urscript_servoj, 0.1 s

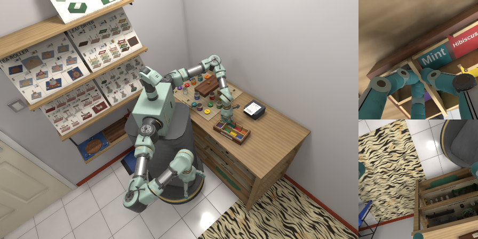R joints 92 85 -68 131 -125 137 87, 298 -400 259, 0 0 -100, 0 100 0, 142, tips 0 -82 147, 71 41 147, -71 41 147. L joints 96 41 -118 112 -118 74 21, 460 193 56, 5 -5 -100, 86 -50 7, 1, tips 0 12 146, 5 -4 146, -6 -4 145. Torso joints 350. Base. Camera 486 -814 1306, -24 60 -76, 97 21 -14
servoj([1.6033, 1.4826, -1.1949, 2.2918, -2.1897, 2.3842, 1.5242]) # right
rq_move(0) # right
set_thumb([0.000, -0.082, 0.147]) # right
set_index([0.071, 0.041, 0.147]) # right
set_middle([-0.071, 0.041, 0.147]) # right
servoj([1.6672, 0.7102, -2.0536, 1.9476, -2.0542, 1.2848, 0.3682]) # left
rq_move(254) # left
set_thumb([0.000, 0.012, 0.146]) # left
set_index([0.005, -0.004, 0.146]) # left
set_middle([-0.006, -0.004, 0.145]) # left
set_torso([0.350])
set_base([0.000, 0.000, 0.0000])

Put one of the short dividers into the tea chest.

servoj([1.6543, 0.7085, -2.0537, 1.9372, -2.0543, 1.2770, 0.3645]) # left
rq_move(251) # left
set_thumb([0.000, -0.002, 0.138]) # left
set_index([-0.011, 0.006, 0.134]) # left
set_middle([0.011, 0.007, 0.133]) # left
set_base([0.000, 0.000, 0.0001])
